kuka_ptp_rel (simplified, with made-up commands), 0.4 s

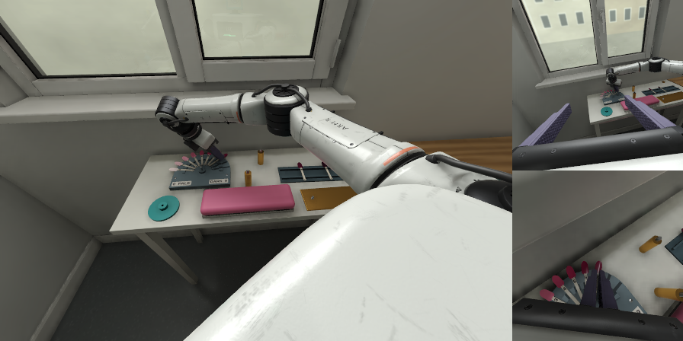R joints 88 17 -99 54 -111 94 117, 623 -270 35, 9 -46 -88, -98 -18 0, 6. L joints 25 52 48 144 -71 94 17, 327 237 367, 70 -64 -32, -67 -74 2, 128. Torso joints 277. Base. Head -40 45. Camera 133 -52 468, 55 -45 -71, -64 -77 0

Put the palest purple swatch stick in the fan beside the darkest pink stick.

R: PTP_REL {A1 -0.05, A2 -0.05, A3 -0.02, A4 -0.07, A5 0.00, A6 0.00, A7 0.01}
R: GRIP(19.9)
